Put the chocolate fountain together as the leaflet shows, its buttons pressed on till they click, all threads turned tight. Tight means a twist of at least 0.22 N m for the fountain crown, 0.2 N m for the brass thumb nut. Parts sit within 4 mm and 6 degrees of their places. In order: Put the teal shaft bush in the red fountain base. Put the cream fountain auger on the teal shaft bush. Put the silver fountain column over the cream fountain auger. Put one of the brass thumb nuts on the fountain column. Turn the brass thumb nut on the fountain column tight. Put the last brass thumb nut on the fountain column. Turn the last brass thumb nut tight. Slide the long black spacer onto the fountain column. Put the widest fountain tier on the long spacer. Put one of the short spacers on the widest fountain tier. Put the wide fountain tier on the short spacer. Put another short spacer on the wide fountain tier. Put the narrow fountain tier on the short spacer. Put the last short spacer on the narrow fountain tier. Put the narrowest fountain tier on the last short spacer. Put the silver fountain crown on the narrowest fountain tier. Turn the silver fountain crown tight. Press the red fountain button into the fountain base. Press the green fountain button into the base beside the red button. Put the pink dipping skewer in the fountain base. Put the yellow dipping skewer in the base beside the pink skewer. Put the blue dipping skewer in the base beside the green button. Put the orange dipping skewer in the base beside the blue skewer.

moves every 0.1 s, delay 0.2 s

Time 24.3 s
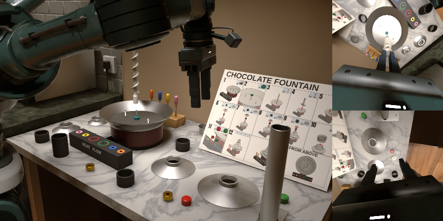C518 R521550423508600496458500409062e489498355 L475529521500600500403500525010e403477544

hold
hold
hold
L499501501
L499503500
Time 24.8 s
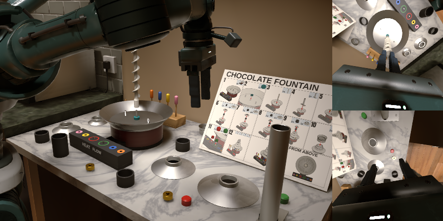C518 R521550423508600496458500409062e489498355 L475530519500600500403500525010e404478544

L499505500
L500506500
L500510500
L500514500
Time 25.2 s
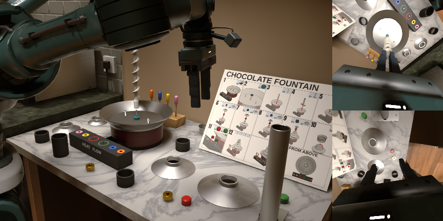C518 R521550423508600496458500409062e489498355 L475532519500600500403500525010e404479544

L500516500
L500515500
L500510500
hold
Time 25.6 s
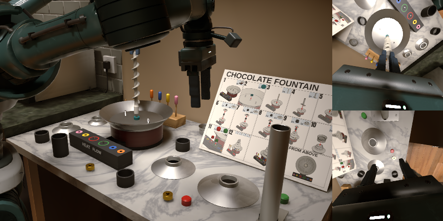C518 R521550423508600496458500409062e489498355 L475538519500600500403500525010e404481546

hold
R512500492499503497500 L500500500500500500536
R525499484497506494500
R535498478495509492500
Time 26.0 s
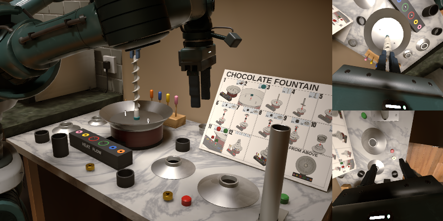C518 R522550423508600496458500409062e489498355 L475540519500600500403500525010e404481546

R541498475494511491500 L500497500
R542498473494511490500 L499486499
R543497472493511490500 L494475498498500500500e493489497
R540497473493511491500 L478475494493501502500e481491507
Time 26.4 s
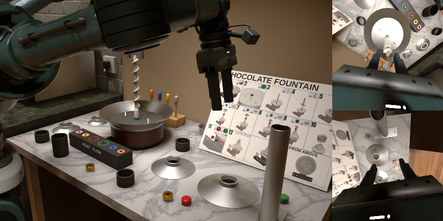C518 R538549413519597487445499417062e490499355 L475539519500600500403500525045e404481545

R536497476494510491500 L461482491487502503500e469498519
R528497482495507493500 L451494491485502504500
R519498488496505496500e505504506 L448504491484503505500
R511499494e504505504 L448510491484503505500
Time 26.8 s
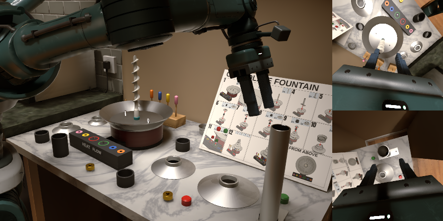C518 R553548402528593475433500425062e491498357 L466530517497599489403500526046e396478549

R504501498499500499500 L449513492484504505500
L450515493484504505500
L449517494484504506500e461524516
L450518494485505506500
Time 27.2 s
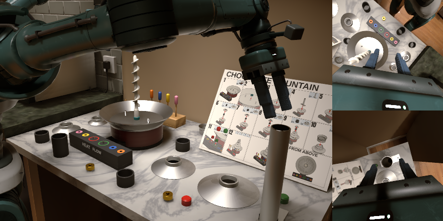C518 R559548399530591471431500428062e492500359 L440534513489593464405500531046e375489563

L451519494485505506500
L453519495486505506500
L456517496487505506500
L465513497489503505500
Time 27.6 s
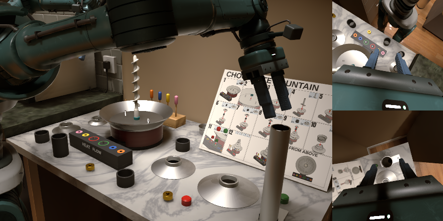C518 R559548399530591471431500428062e492500359 L419542511478581446407500538046e358500567

R500500500 L476509498493502504500e482509499
L488505499496502502500
hold
L500500500500500500500
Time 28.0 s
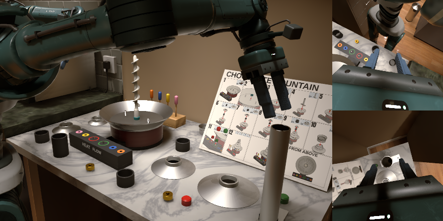C518 R559547399530591471431500428062e492500359 L405547510471571436409500542046e349506567

hold
R500501500500500500486
R502510499
R504520499500501499500
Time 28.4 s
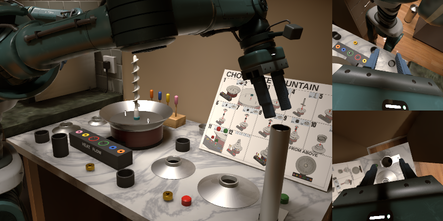C518 R559548399530591471431500428058e492500359 L405547510471571436409500542046e349506567

R505524498e503513499 L501500500
R505523497
R504521497
R503517497
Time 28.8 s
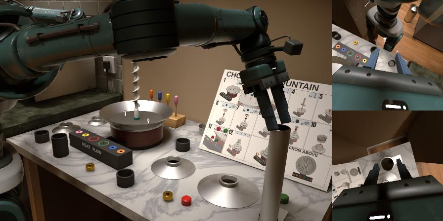C518 R560556399530591470430500429048e493503359 L405547510471571436409500542046e349506567

R501510499
hold
hold
hold
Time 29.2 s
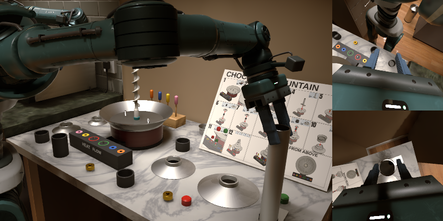C518 R561562398531591470430500429048e494505359 L405547510471571436409500542046e349505568

R500500500500500500460
R500500500500500500460
R500500500500500500460
R500500500500500500461
hold
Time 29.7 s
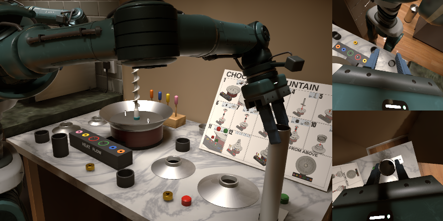C518 R561562398531591471430501429039e493505359 L405547510471571436409500542046e349505568

hold
R500492501
R499478502500499500500
R494466509500496500500
R485460520500492499500
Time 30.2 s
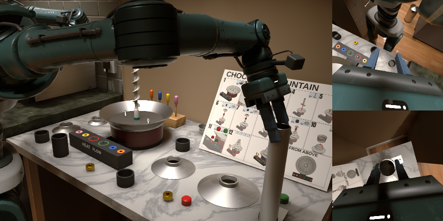C518 R561558398530591471430500428039e493504359 L405547510470571436409500542046e349505568

R480460529499489499500
R477462532499487499500e499484506
R476464534500486499500e499483507
R475464534500487499500e500483510
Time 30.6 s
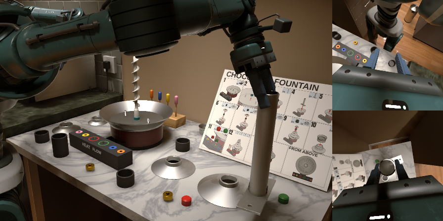C518 R555543407534590474440499420039e493501359 L405547510471571436409500542046e349505568

R475465535500487499500e500482512
R475467536500486499500
R474468537500486499500
R473468537500486499500
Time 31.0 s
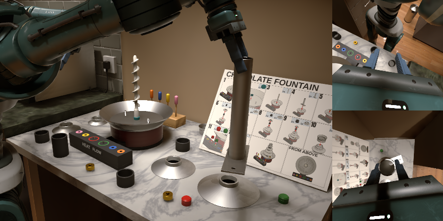C518 R542526425541590483461500408039e493491365 L405547510470571436409500542046e349506568

R473469538500486499500
R473470538500486499500e497479521
R473471538500486499500e496478523
R473470538500487499500e496479525
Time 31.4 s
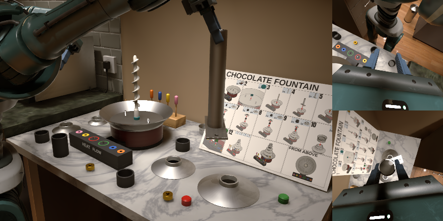C518 R530513442544589492482500402039e493483374 L405547510470571436409500542046e349506567

R473470538500488499500e495480527
R473471539501488499500e493480528
R473470539501488499500e491481529
R473470538500488499500e486477529
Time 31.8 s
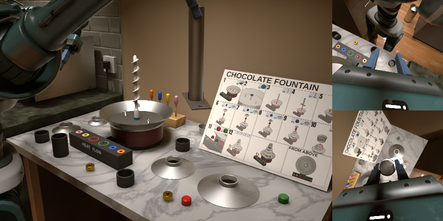C518 R518500459545589501501500400039e490474386 L405547510470571436409500542046e349505568

R473470538500489499500e481475530
R474470539501489499500e481479531
R474472539501489499500e483485533
R473473540500489499500e482487535
